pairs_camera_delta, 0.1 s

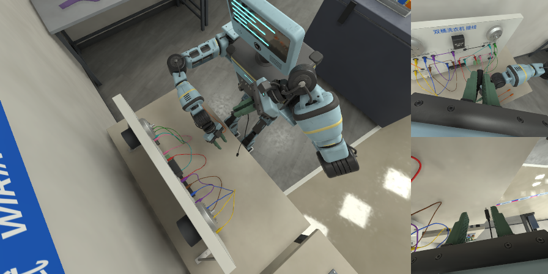R 94 40 1067, 54 65 54, 61 -74 29, 44. L 109 -87 630, -73 33 59, -12 -92 38, 11. Base. Camera 1133, -1 -37 -93

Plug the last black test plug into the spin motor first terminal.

R: position x=+0 y=+0 z=+0 | L: position x=+0 y=+0 z=+0 grip=-11 | base forward=+0 left=+0 turn_left=+0.0
